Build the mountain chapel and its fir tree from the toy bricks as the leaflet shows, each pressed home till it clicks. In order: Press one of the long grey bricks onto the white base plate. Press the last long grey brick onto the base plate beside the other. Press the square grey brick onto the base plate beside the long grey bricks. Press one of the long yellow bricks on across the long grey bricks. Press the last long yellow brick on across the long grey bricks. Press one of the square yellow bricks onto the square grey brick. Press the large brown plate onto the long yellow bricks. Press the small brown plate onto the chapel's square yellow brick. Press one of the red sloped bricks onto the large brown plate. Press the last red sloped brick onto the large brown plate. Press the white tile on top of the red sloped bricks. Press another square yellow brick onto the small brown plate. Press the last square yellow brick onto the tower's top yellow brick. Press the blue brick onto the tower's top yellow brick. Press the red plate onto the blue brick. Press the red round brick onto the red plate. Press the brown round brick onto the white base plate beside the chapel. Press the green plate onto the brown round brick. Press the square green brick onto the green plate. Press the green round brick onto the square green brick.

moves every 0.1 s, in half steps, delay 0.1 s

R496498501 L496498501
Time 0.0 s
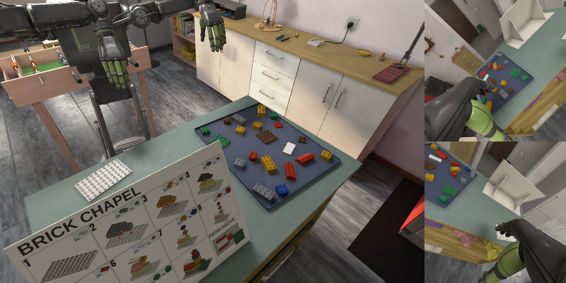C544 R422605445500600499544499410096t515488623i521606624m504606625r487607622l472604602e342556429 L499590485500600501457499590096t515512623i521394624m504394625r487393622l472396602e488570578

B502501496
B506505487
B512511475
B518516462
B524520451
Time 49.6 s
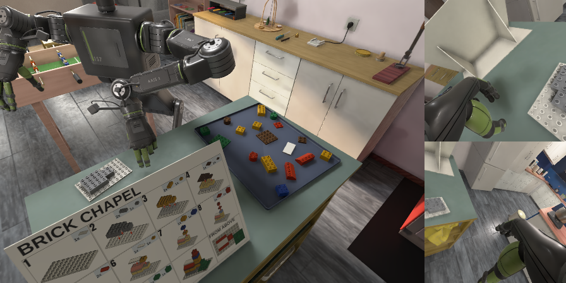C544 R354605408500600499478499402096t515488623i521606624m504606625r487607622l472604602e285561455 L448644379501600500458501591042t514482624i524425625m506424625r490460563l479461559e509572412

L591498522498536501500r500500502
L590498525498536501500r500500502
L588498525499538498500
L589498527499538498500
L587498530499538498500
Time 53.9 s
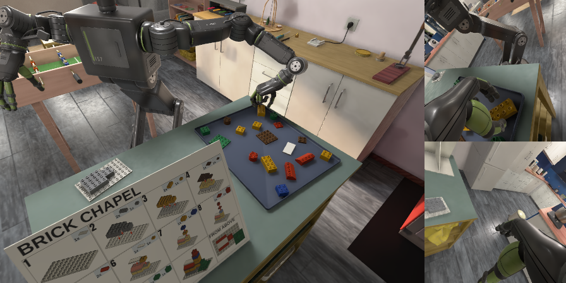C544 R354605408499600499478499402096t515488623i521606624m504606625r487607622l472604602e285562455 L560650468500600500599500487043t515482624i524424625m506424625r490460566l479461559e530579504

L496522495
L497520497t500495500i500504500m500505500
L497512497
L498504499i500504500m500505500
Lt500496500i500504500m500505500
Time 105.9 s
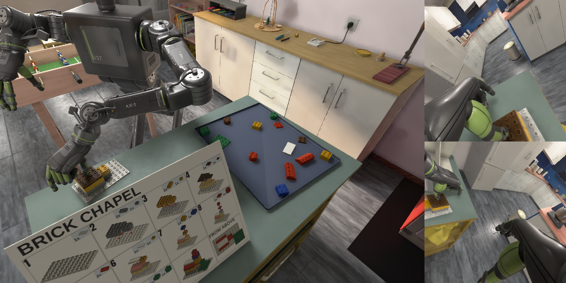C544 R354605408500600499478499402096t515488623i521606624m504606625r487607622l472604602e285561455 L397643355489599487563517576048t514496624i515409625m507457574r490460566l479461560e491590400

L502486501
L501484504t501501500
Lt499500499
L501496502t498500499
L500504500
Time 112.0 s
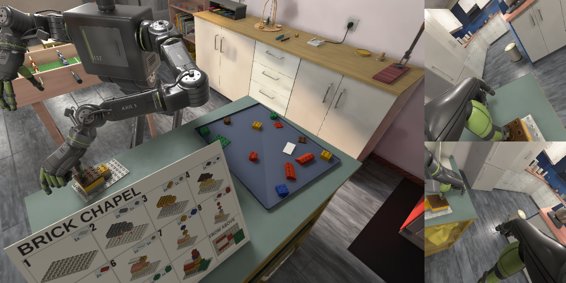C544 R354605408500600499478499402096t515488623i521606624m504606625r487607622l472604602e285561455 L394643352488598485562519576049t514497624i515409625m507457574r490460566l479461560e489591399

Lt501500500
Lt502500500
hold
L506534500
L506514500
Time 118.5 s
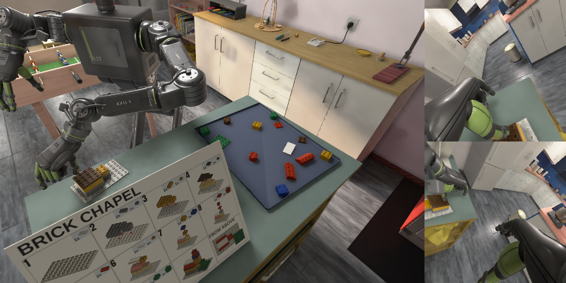C544 R354605408500600500478499402096t515488623i521606624m504606625r487607622l472604602e285561455 L391640354488598486562519576047t515495625i515409626m507457574r490460566l479461560e487589398

Lt500501499
hold
hold
L512500499
L523502494
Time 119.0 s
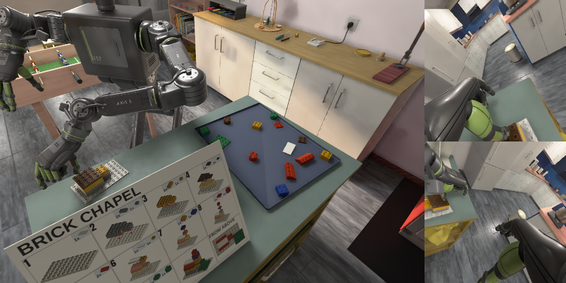C544 R354605408500600500478499402096t515488623i521606624m504606625r487607622l472604602e285561455 L391640354488598485562519576048t515496624i515409626m507457574r490460566l479461560e487589398

L533502491
L539500489
L531500491
L517502495
L506512500
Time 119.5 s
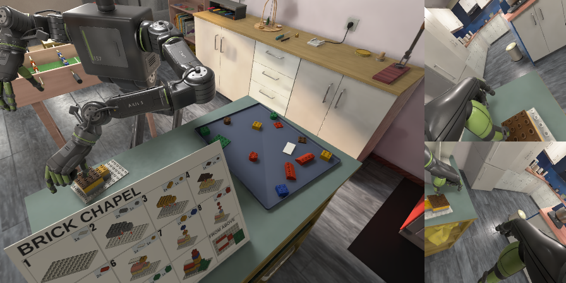C544 R354605408500600499478499402096t515488623i521606624m504606625r487607622l472604602e285561455 L400641351488598485562519576048t515496624i515409626m507457574r490460566l479461560e493589401

L501520502
L501522502
L501522502
L501528504
L503536503t500500501
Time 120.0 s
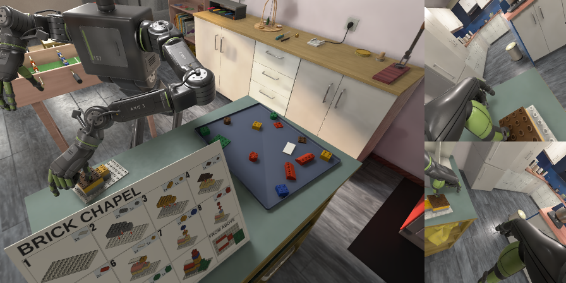C544 R354605408500600499478499402096t515488623i521606624m504606625r487607622l472604602e285561455 L400644351488598485562519576049t515497624i515409626m507457574r490460566l479461560e493591401

L502538501
hold
hold
hold
L506516500t503501501
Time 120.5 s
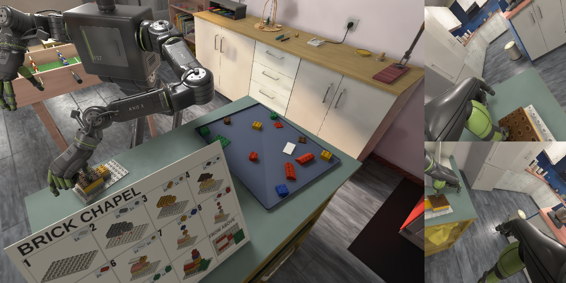C544 R354605408500600499478499402096t515488623i521606624m504606625r487607622l472604602e285561455 L399644351489598487563518576048t513496624i515409626m507457574r490460566l479461560e492590401

L506494500
L504470499e511482503
L507448502495498504500t501500499i500503497e511474503
L536444517499490502500t500493493i501511484e531478516
L568454529500480500500t499490486i501512483e557482532
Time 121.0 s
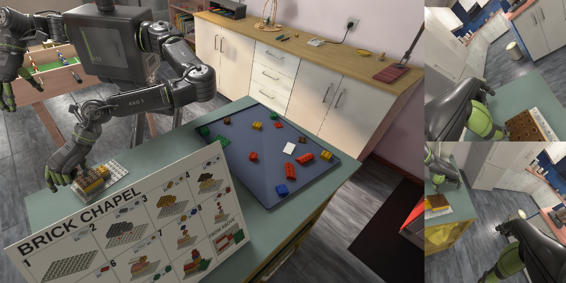C544 R354605407500600500478500402096t515488623i521606624m504606625r487607622l472604602e285561455 L401637351489598486561518577047t516496625i515412624m507457574r490459566l479461560e494587401

L589474535502474499500t499490483i501509486e561488541
L595490536502472499500t500491487i500502495e565492548
L597498535502472499500t500496494i500503499
L600502537503472497500t500497498i500503500
L598500537503470497500i500502499
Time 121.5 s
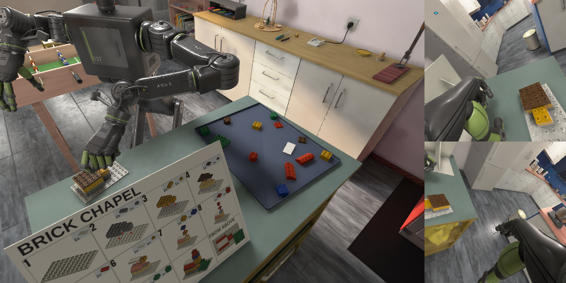C544 R354605408500600500478500402096t515488623i521606624m504606625r487607622l472604602e285561455 L426633360492599485540517590027t516482607i516424608m507457574r490459566l479461560e511584413

L598504537504470499500t501493498i501505498m500500498r500500499l500500498
L598504537504472499500t500498499i500502499m499500500r499500500l500500499
L598502537504472499500t501495499i501506499m500500498r500500498l500500498
L598504537504470499500t500502501i499498501m500500501r500500501l500500501
L598504537504470499500i500498501
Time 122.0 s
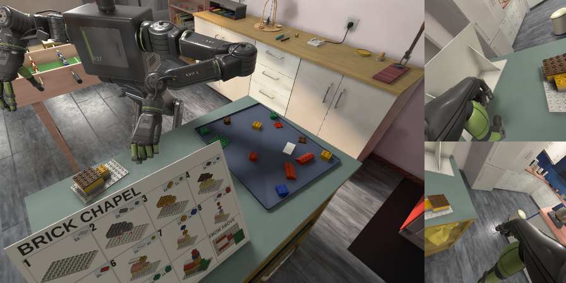C544 R354605408500600499478499402096t515488623i521606624m504606625r487607622l472604602e285561455 L454634370497599486513514598020t516478606i517430606m506457573r490460565l478461558e527583433

L597504535504472499500
L597504535504472499500t500501500
L596502538504470499500
L598502537502470499500
L597504535502472499500e512490586
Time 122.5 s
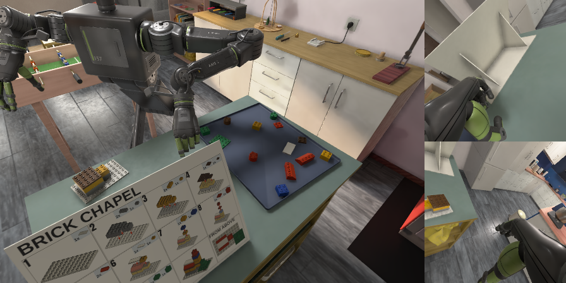C544 R354605408500600500478499402096t515488623i521606624m504606625r487607622l472604602e285561455 L482636379501599489485511598023t516480606i517427607m506457574r490460566l478461560e535580457

L597504535504472499500
L598504537504470501500
L598504537502470501500
L597504535502472499500
L597504535502472499500e491492558
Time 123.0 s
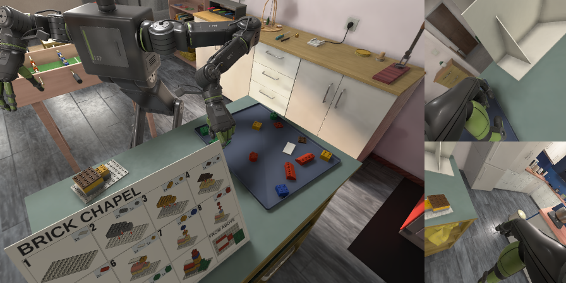C544 R354605408500600499478499402096t515488623i521606624m504606625r487607622l472604602e285561455 L509637389503600492459508591023t516480606i517427607m506457574r490460566l478461560e536576479

L597504535502470501500e490498555
L597504535502470501500e490496544
L598506537504472501500e490498538
L597504535502472501500
L597506535502470501500
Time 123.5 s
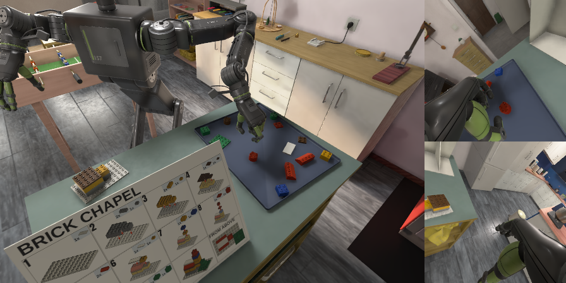C544 R354605408500600499478499402096t515488623i521606624m504606625r487607622l472604602e285561455 L537639399503600496436505576023t516480606i517427607m506457574r490460566l478461560e533574493

L597504535502470499500
L597504535502470499500
L597506535502470501500
L597506535501472502500e500504500
L595506536501472502500e503512495
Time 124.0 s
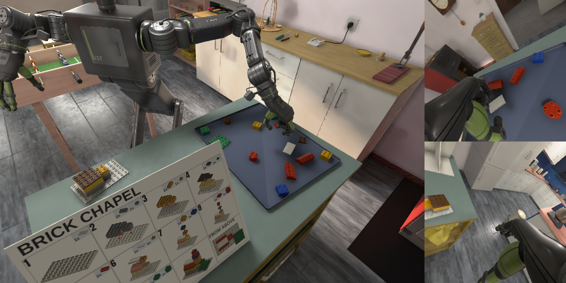C544 R354605408500600499478499402096t515488623i521606624m504606625r487607622l472604602e285561455 L564642408502600498417502555023t516480606i517427607m506457574r490460566l478461560e532573496

L595510536502472501500
L590518533502472501500
L581528529500474500500
L569536524500478500500
L546540516500486500500
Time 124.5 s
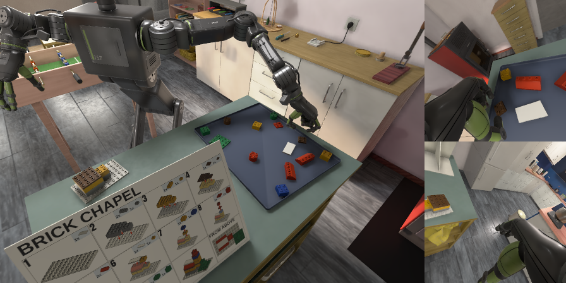C544 R354605408500600499478499402096t515488623i521606624m504606625r487607622l472604602e285561455 L589648417500600500405500532023t516480606i517427607m506457574r490460566l478461560e534575492

L523538508
L507522502501498498500
hold
hold
L497498503500500500500
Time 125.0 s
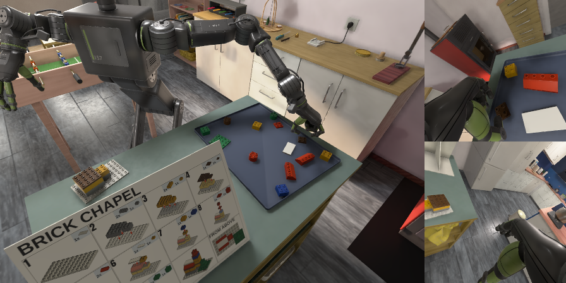C544 R354605408500600499478499402096t515488623i521606624m504606625r487607622l472604602e285561455 L594654418500600500404500528023t516480606i517427607m506457574r490460566l478461560e535577488

L499500502
L499512502
L497524505
L497530505
L499528502
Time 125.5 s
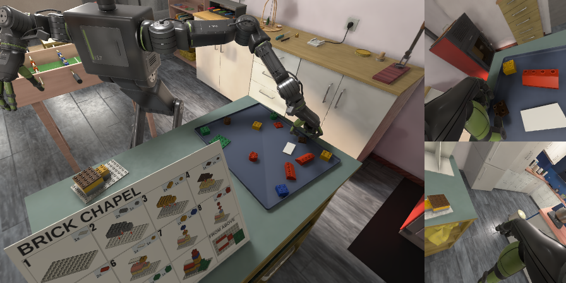C544 R354605408500600499478499402096t515488623i521606624m504606625r487607622l472604602e285561455 L594658419500600500404500528023t516480606i517427607m506457574r490460566l478461560e535578487

L498516499
hold
hold
Lt501494500i500505501
Lt501496500i500501500
Lt500496499i500503499m500500499r500500498l501500499
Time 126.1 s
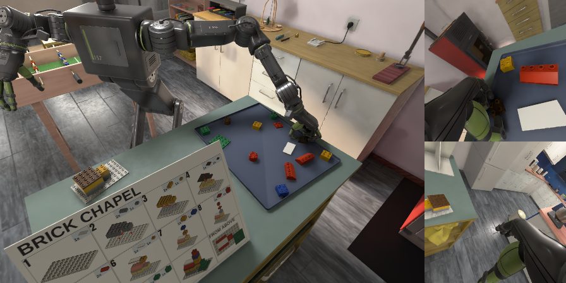C544 R354605408500600499478499402096t515488623i521606624m504606625r487607622l472604602e285561455 L594661419501600500404501528022t516479606i517427607m506457574r490460566l478461560e535578486

Lt500495498i501506498m500500497r500500497l501500497
Lt500494498i501508498
Lm500500497r500500497l501500497
Lt501496499i501505499m500500497r500500497l501500498
Lt501496500i501504500m500500497l500500498
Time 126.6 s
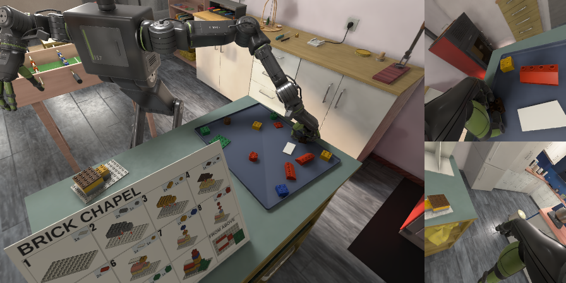C544 R354605408500600499478499402096t515488623i521606624m504606625r487607622l472604602e285561455 L594661419501600500404501528010t517471604i518435605m506457571r490460563l479461557e535578486

Lt501496500m500500497r500500497l500500498
Lt501495500i500505500m500500497l500500498
Lt501494499i500505499m500500497r500500497l500499498
Li500506499m500500497r500499497l500499498
Lt501494498m500500497l500499498
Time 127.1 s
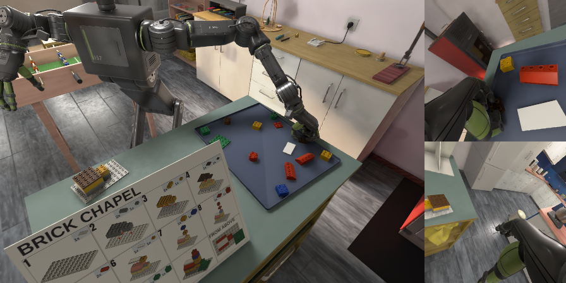C544 R354605408500600499478499402096t515488623i521606624m504606625r487607622l472604602e285561455 L594661419500600500404500528008t517469605i518436606m506457566r490460559l479460553e535578486

Lt501495499i501505499m500500499
L499498502t500498499i500502499m500500501r500500501l500500501
L497496503500500500500t500501500i500499500r500501501
Lt500504500i500496499
L498494501t499506501i499494500
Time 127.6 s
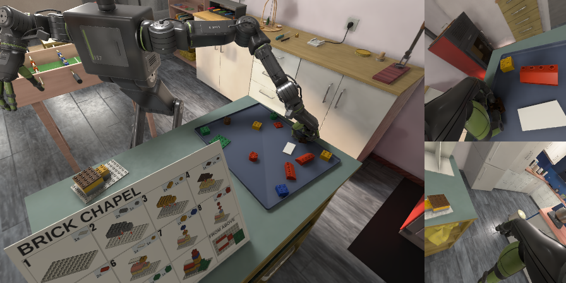C544 R354605408500600499478499402096t515488623i521606624m504606625r487607622l472604602e285561455 L594661419500600500404500528007t517469606i518436606m506457565r491459558l478460553e535578486

L498482499t500510502i499492501m500500504r500500502l500500502e498502507
L498472501i499494501m500500506r499499505e497498511
L498468501t500505500m500500506l501502503e497496511
L499470502m500500505r500500504l501502503
L498482501r500501503l501501503
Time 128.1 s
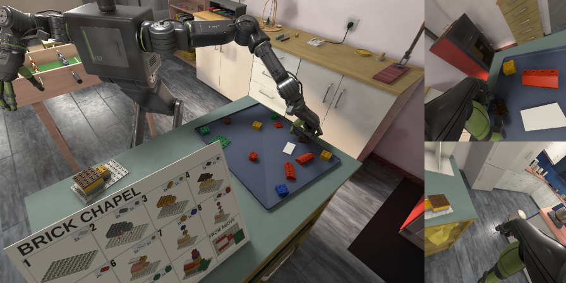C544 R354605408500600499478499402096t515488623i521606624m504606625r487607622l472604602e285561455 L594656419500600500404500528022t517479607i517428607m506457571r490459562l478460555e535578488

Li500499501m500500502r500500502
Lr500500502l500500502
hold
L498496501
hold
L500506500
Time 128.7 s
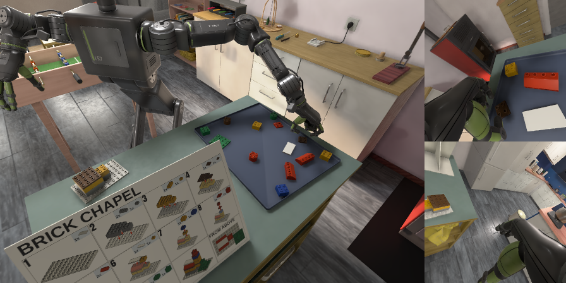C544 R354605408500600499478499402096t515488623i521606624m504606625r487607622l472604602e285561455 L594654419500600500404500528023t516480606i517427608m506457574r490460566l479462559e535577489

L502520499
L502528499
L501530502
L498522501
L498508501
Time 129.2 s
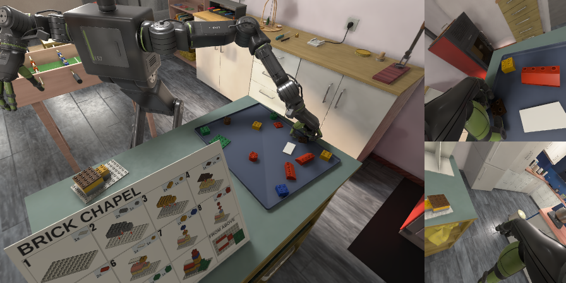C544 R354605408500600499478499402096t515488623i521606624m504606625r487607622l472604602e285561455 L595661419500600500404500528023t516480606i517427607m506457574r490460566l479462559e535579486

hold
hold
Lt501495500i500504500
hold
Li500504501
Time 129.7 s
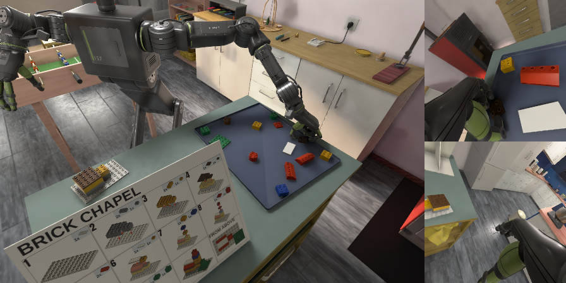C544 R354605408500600499478499402096t515488623i521606624m504606625r487607622l472604602e285561455 L595661419501600499404501528020t517478606i517429607m506457574r490460566l479462559e535579486

Lt500497500i500504501
L497502503i500504501
Lt500503500i501505500
Lt500504500i501505500
Lt500501500i500502499
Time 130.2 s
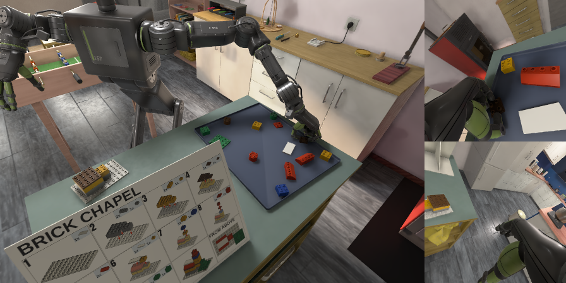C544 R354605408500600499478499402096t515488623i521606624m504606625r487607622l472604602e285561455 L595661419501600499404501528016t517475606i517431608m506457574r490460566l479462559e535579486

Lt500496499i500503498m500500499r500500499l500499499
Lt501492498i501506497m500500497r500500497l501499498
Lt500492497i501508497l501500497
Lm500500497r500500497l501500497
Lt500495499m500500497r500500497
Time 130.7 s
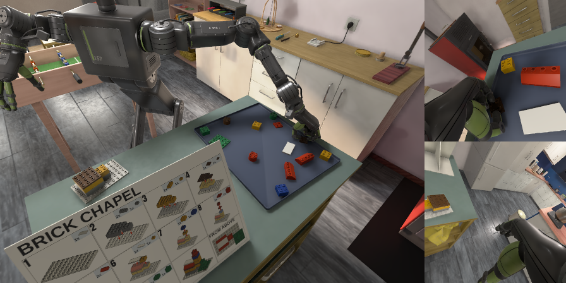C544 R354605408500600499478499402096t515488623i521606624m504606625r487607622l472604602e285561455 L595661419501600499404501528008t517470605i518437605m506457571r490460563l479461557e535579486

Li501504499m500500497r500500497l500500498
Lt501495499m500500497r500500497l500500498
Lt501495499i501506499m500500497r500500497l500499498
Lm500500497l500499498
L499500502t500498499i500503499m500500499r500500499l500500499
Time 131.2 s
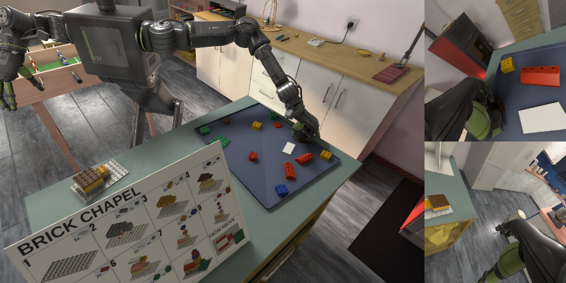C544 R354605408500600499478499402096t515488623i521606624m504606625r487607622l472604602e285561455 L595661419500600500404501528007t517469605i518437606m506457566r490460559l479460553e535579486

L499496502t500500499i500500499m500500502r500500501l500501501
L499496502500500500500t500503500i500498499
Lt500505500i500496499
L498488501t499509502i499491501m500500502r500500502l500500502
L498476501t499508502i498490502m500500504r500499503
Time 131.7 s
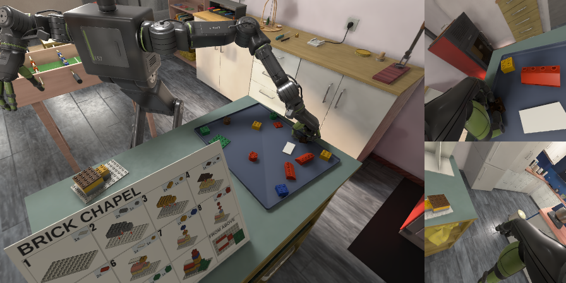C544 R354605408500600499478499402096t515488623i521606624m504606625r487607622l472604602e285561455 L595661419500600500404500528012t517473605i518434605m506457568r490460560l479461554e535579486

L498468501t499505501i499494502m500500505r500500504
L496468501t500502500m500500504r500499503l500500502
L496476501m500500503r500500502
L498488501r500500502
Ll501500502
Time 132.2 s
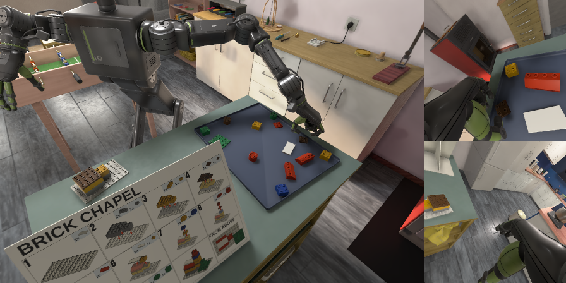C544 R354605408500600499478499402096t515488623i521606624m504606625r487607622l472604602e285561455 L595654420500600500404500528023t517479607i517427607m506457574r491459564l478461557e535577488

hold
hold
Ll500500501
Ll500500501
L498496499
hold
L498498499
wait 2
L500512500500498500500
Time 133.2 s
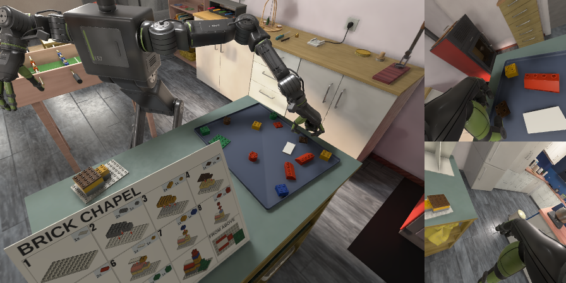C544 R354605408500600499478499402096t515488623i521606624m504606625r487607622l472604602e285561455 L595654419500600500404500528023t517479607i517427607m506457574r491460566l479461559e535577488

L502526499
L500532500
L498530501
L498516501
hold
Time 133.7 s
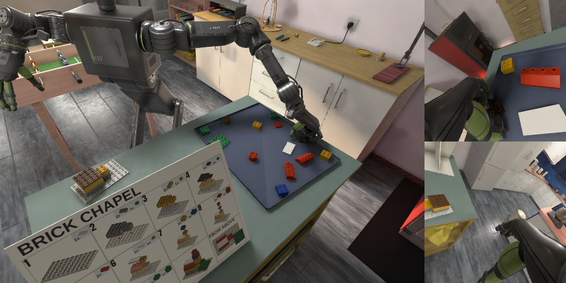C544 R354605408500600499478499402096t515488623i521606624m504606625r487607622l472604602e285561455 L595661419500600499404501528022t517479607i517428606m506457574r491460566l479461559e535578485

hold
Lt500495500i500505501
Li501509501
Li500504501
Li500504501
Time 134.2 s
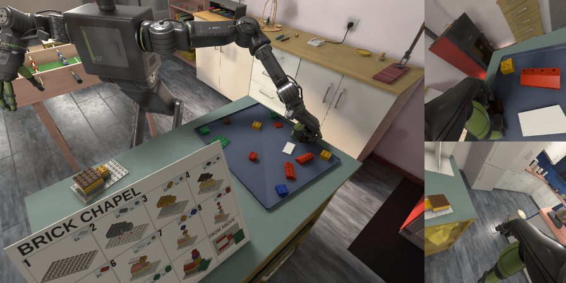C544 R354605408500600499478499402096t515488623i521606624m504606625r487607622l472604602e285561455 L595661418501600499404501528017t517475607i517431608m506457574r491460566l479461559e535579485

Lt500499500i500505500
Lt501498500
Lt501497500
Lt500499499i500502499
Lt500496498i501506497m500500498r499500498l500500498
Lt500493497i501509496m500500497r500500497
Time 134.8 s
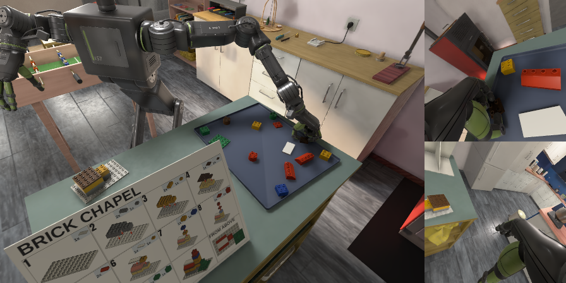C544 R354605408500600499478499402096t515488623i521606624m504606625r487607622l472604602e285561455 L595661419501600499404501528015t517474607i517432609m506457574r491460566l479461559e535579485

Lm500500497l501500497
Lm500500497r500500497l501499497
Lm500500497r500500497
Lt501492497m500500497l500500498
Lm500500497r500500497l500500498
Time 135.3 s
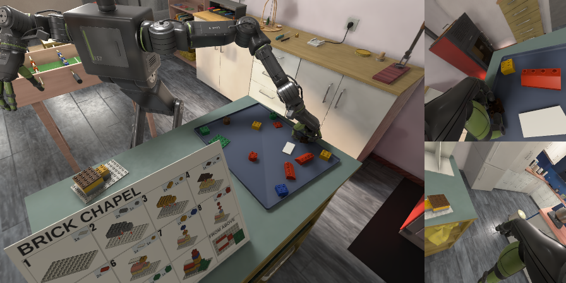C544 R354605408500600499478499402096t515488623i521606624m504606625r487607622l472604602e285561455 L595661419501600499404501528015t517474607i517432608m506457569r490460561l479460555e535579485

L497500503
L497478503t500492497m500500497r500499497l500499498e498498509
L492452502e496496522
L467436495i502509497m500500497l500499498
L438434486500502500500m500499498r499499499
